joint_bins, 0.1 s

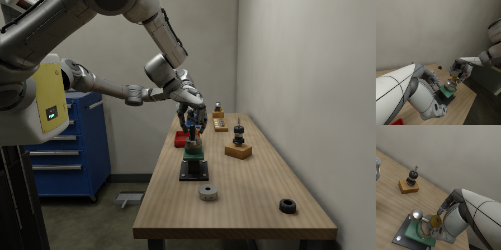R joints 118 45 -112 105 -104 62 -76, 604 -79 161, -1 1 -100, 97 -26 -1, 21, tips 14 25 134, 16 77 135, 7 47 71, -11 45 63. L joints 45 51 -34 87 -64 62 -172, 591 107 190, -46 -68 -57, -82 57 0, 45, tips 14 -20 134, 25 -81 135, 6 -81 135, -11 -43 71. Torso joints 711. Camera 523 -889 413, 7 96 -28, 100 -9 -3

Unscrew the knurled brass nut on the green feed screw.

127 118 127 115 144 148 155 57 128 128 128 128 128 128 128 128 131 128 127 130 128 128 128 128 128 128 128 110 128 128 128 128 128 128 128 128 128 128 128 128 128
